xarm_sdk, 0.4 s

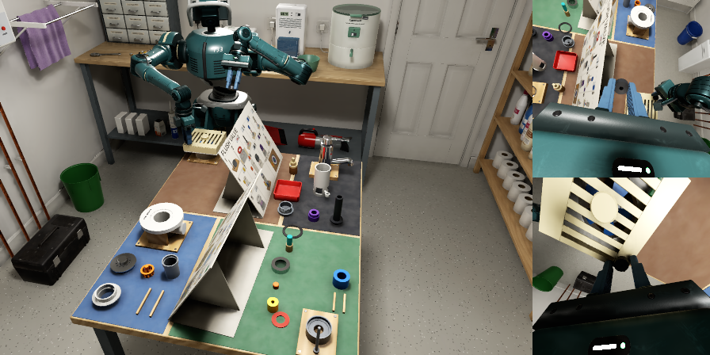R 514 39 110, 0 0 -100, 71 70 0, 32. L 485 244 358, 66 -4 -75, -5 -100 0, 21. Base. Camera 1856 712 957, -79 -19 -58, -23 97 0
right.set_servo_cartesian([514.0, 38.9, 109.6, -179.7, 0.1, 134.6])
right.set_gripper_position(244)
left.set_servo_cartesian([485.2, 244.1, 357.5, 179.7, -41.3, -2.7])
left.set_gripper_position(166)
base.move(0.0, 0.0, 0.0)

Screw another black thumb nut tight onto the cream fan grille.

right.set_servo_cartesian([514.6, 38.5, 109.5, -179.6, -0.4, 188.3])
left.set_servo_cartesian([485.3, 244.2, 357.4, 179.7, -41.3, -2.7])
left.set_gripper_position(6)
base.move(0.0, 0.1, 0.0)
